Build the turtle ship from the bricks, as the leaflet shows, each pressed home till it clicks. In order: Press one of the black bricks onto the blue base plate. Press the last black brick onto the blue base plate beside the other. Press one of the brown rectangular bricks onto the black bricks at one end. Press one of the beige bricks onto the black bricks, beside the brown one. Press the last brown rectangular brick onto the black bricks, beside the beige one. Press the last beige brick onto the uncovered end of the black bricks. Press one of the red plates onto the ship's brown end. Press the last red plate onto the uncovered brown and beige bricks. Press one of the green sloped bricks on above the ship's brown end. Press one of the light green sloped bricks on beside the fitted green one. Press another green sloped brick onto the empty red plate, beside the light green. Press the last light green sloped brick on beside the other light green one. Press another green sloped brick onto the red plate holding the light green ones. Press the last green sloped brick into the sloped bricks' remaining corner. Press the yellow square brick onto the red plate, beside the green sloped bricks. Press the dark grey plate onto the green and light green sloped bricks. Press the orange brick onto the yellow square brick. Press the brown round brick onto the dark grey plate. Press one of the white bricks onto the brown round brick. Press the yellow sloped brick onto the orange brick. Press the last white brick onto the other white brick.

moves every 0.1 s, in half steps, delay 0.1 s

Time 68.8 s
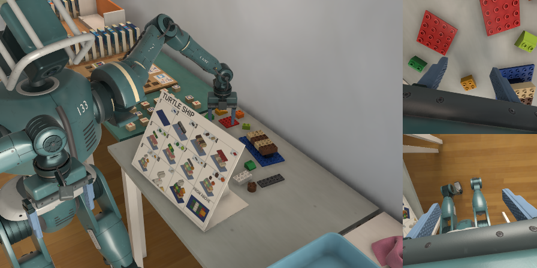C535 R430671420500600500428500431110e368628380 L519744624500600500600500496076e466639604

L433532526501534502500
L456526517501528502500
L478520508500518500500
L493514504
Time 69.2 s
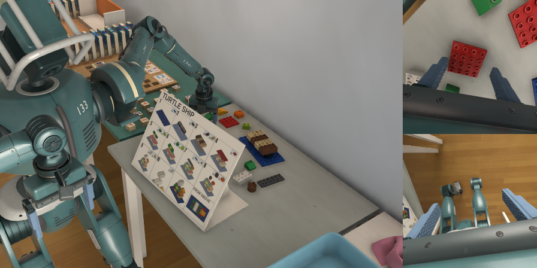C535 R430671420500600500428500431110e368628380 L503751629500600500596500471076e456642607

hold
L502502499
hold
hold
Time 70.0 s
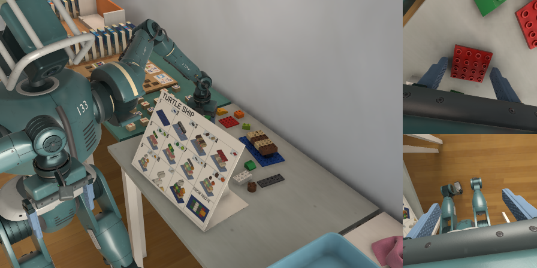C535 R430671420500600500428500431110e368628380 L502755630500600500595500469076e457645607

L500506500
hold
hold
L500500500500500500473
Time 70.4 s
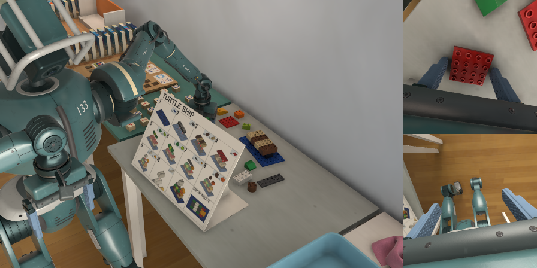C535 R430671420500600500428500431110e368628380 L503756630500600500595500469076e457646607

hold
hold
hold
hold
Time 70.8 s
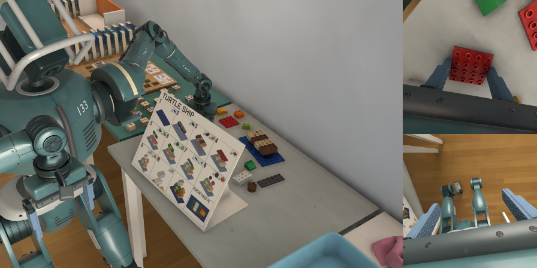C535 R430671420500600500428500431110e368628380 L502756630500600500595500469063e457646607

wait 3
L507488496500498500500
L518474490500496500500
L543462471500488500500
L571456454500478500500e544470486
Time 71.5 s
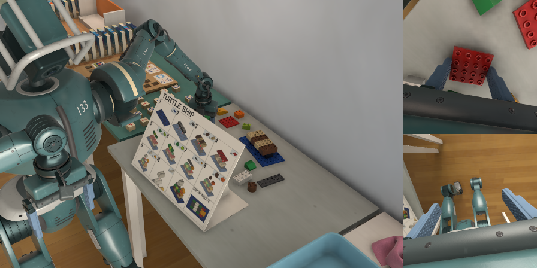C535 R430671420500600500428500431110e368628380 L505753628500600500596500471063e460642606

L592454441501472502500e555474481
L603454435500468500500
L609454430500466500500
L607456431500464500500
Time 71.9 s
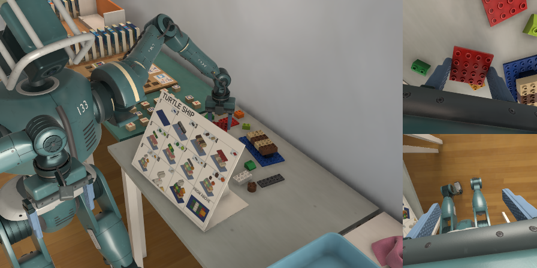C535 R430671420500600500428500431110e368628380 L523744617500600500599500489063e469638603

L606464433499464498500e561512476
L601476436499466498500e558524476
L601494439499466498500e567538471
L594512440500466500500e572548464
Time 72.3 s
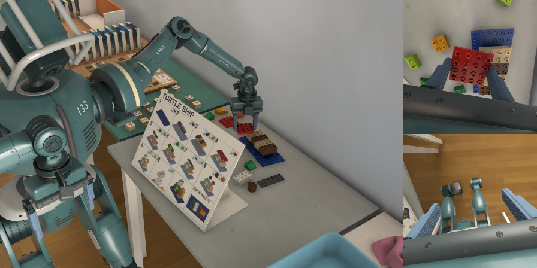C535 R430671420500600500428500431110e368628380 L545737603500600500599500515063e483639597

L573522453500470500500e556546467
L546524471500476500500
L525520486499486498500
L509516495
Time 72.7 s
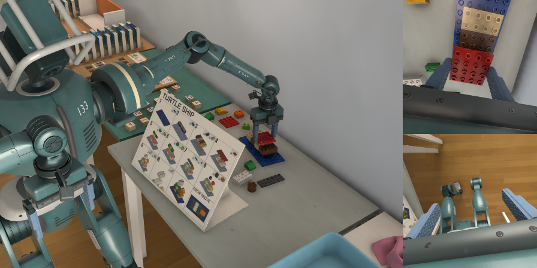C535 R430671420500600500428500431110e368628380 L562741592500600500593500538063e496650590

L500508500502498499500
L500502500
L500500500500500500500
L500500500
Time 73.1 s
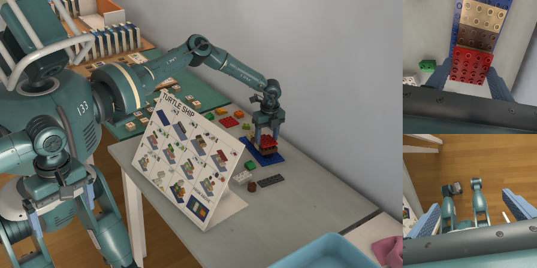C535 R430671420500600500428500431110e368628380 L562742592500600500592500539063e497650590

hold
hold
L498502501
L500506503
L500510500
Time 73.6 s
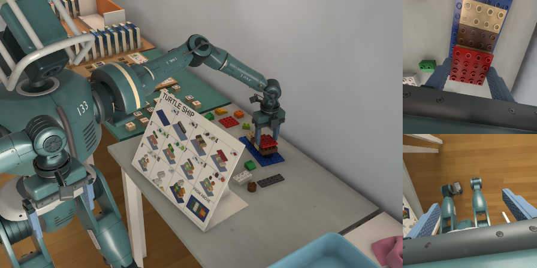C535 R430671420500600500428500431110e368628380 L562743592500600500592500539063e497650589

L502512499
L502508499
L502506499
L502508499
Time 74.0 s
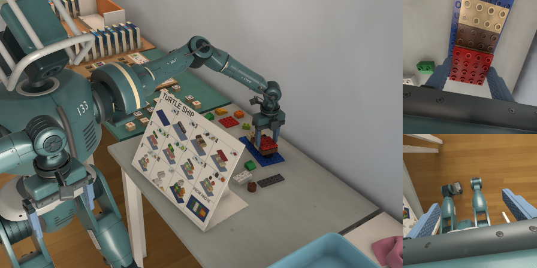C535 R430671420500600500428500431110e368628380 L562745592500600500592500539063e498651589

L500512500
L500518500
L500524500
L500528500
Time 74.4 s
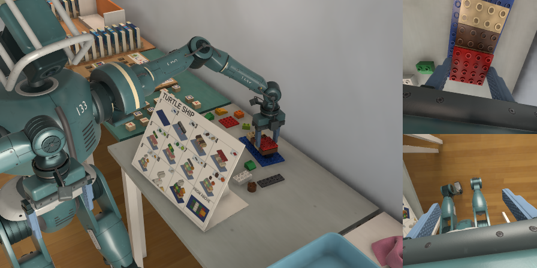C535 R429671420500600500428500431110e368628380 L562745592501600500592500539063e498652588

L500532500
L500536500
L500536500
hold
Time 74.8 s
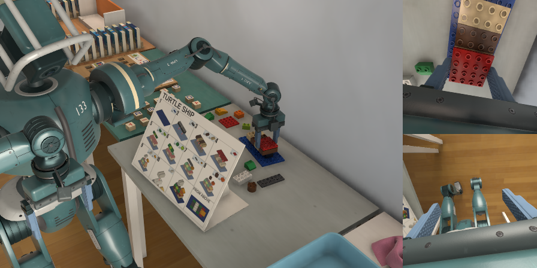C535 R429671420501600500428500431110e368628380 L562746592500600499592500539063e499652588

hold
L500518500
L500506500
L500502500
L500500500501500502510
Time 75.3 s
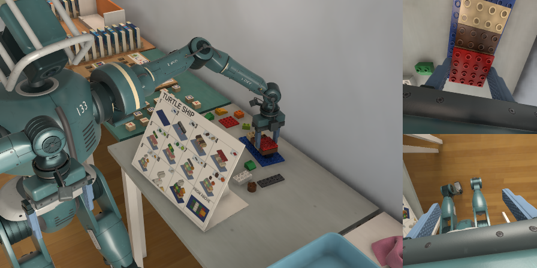C535 R430671420500600500428500431110e368629380 L562746592501600500592500539063e498652588

L499498498501500502509
hold
L500500500
L500500500
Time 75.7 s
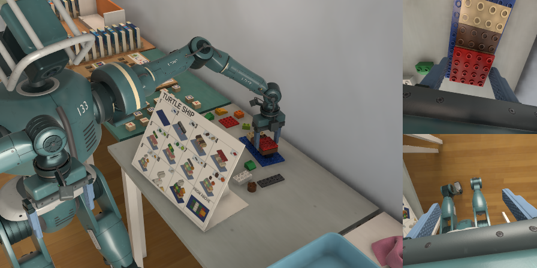C535 R430671420500600500428500431110e368628380 L562746592500600500592500539072e498652588

L500490500
L500478500
L500476500
L500480500500500500466
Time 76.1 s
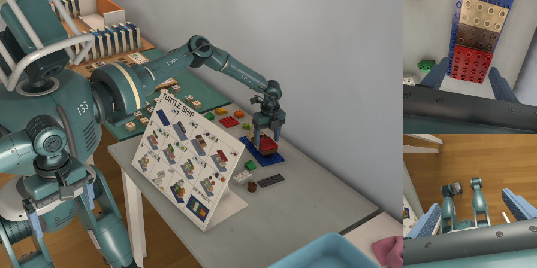C535 R430671420500600500428500431110e368628380 L562742592500600500592500539072e497650589

hold
L500496500
L500500500
hold
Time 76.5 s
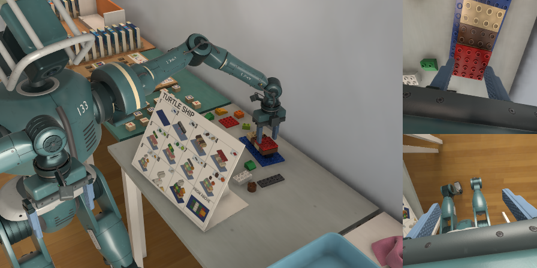C535 R430671420500600500428500431110e368628380 L562741592500600500592500539049e497650590

L500506500
L500510500
L500514500
L500516500
